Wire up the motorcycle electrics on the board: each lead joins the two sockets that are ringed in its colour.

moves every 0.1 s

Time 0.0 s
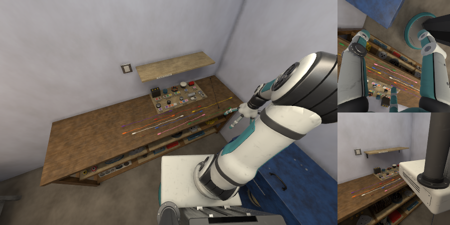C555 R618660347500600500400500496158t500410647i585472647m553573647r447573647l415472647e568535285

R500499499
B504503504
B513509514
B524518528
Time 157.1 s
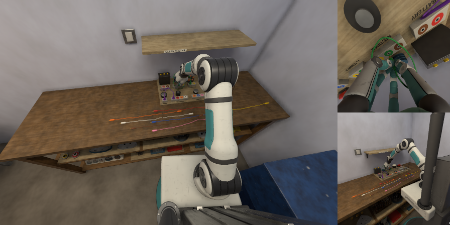C555 R523661445490583555486444582006t500489644i511498651m506509645r494508646l490497649e540557324

R501504499499500502500
R501504499
R501503499
R501503499
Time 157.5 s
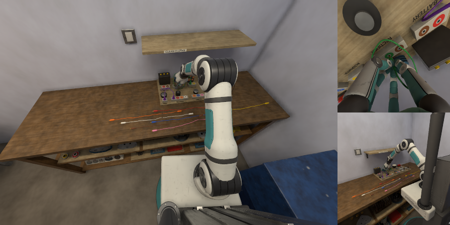C555 R523663446488583554487444582006t500489644i510498651m506509645r494508646l490497649e540557325

R501504499
R501505499
R501506499
hold
hold
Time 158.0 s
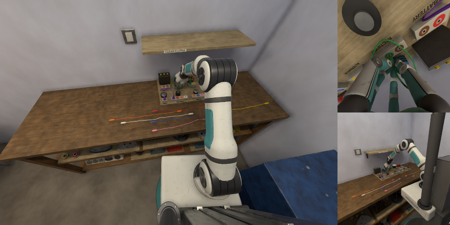C555 R523663446488583555487444582006t500489644i510498651m506509646r494509646l490497648e540558325

R501503499
R501500498
R501499498
R501499497
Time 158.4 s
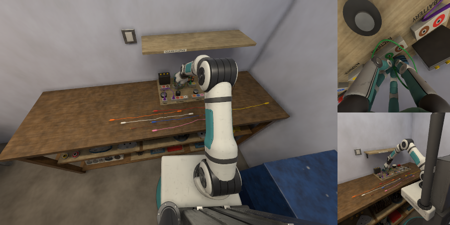C555 R523663445488583554487445582006t500489644i511498651m506509646r494508646l490497648e540557325

R501500497
R501502498
R501503499
R501505499
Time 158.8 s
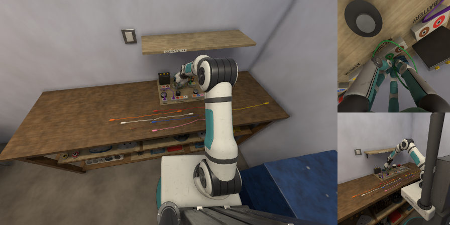C555 R523663445488583554487444582006t500489644i511498651m506509646r494508646l490497648e540557325

R501505499
hold
hold
hold
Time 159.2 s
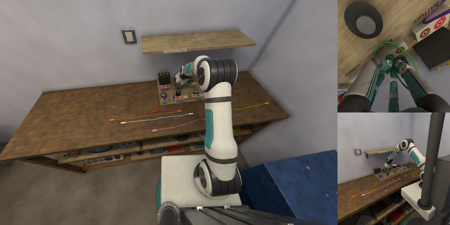C555 R523664445488583554487444582006t500489644i511498651m506509646r494508646l490497648e540558325

R501504500t500515490i461511471m484477479r517476478l534510473
R502506501t500521485i454514460m480472471r522470469l541512463
R502507501t500521484i453514458m479471469r522470467l542513461
R501508501t500521484i453514457
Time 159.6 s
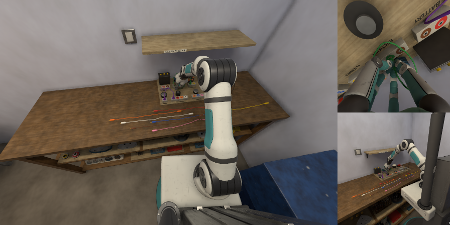C555 R523665446488583554487445582005t500490643i510499651m506509645r494508646l490498648e540558326

R501509502r522469466
R501508502
R501510502
R501511503
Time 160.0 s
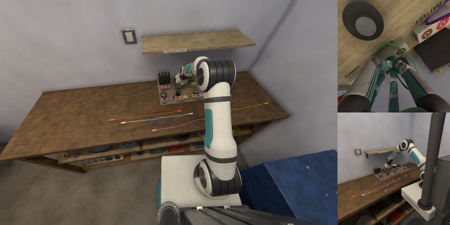C555 R523666446488583554487445582005t500490643i510499651m506510645r494509646l490498648e540559327

hold
R501511503
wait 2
R501508502
R501504501
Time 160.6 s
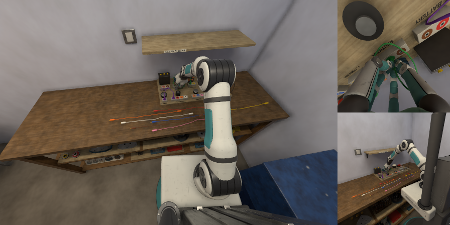C555 R523665446488583554487445582005t500490643i510499651m506510645r494509646l490498648e540559327

R501501500
R501499499
hold
R502498500
hold
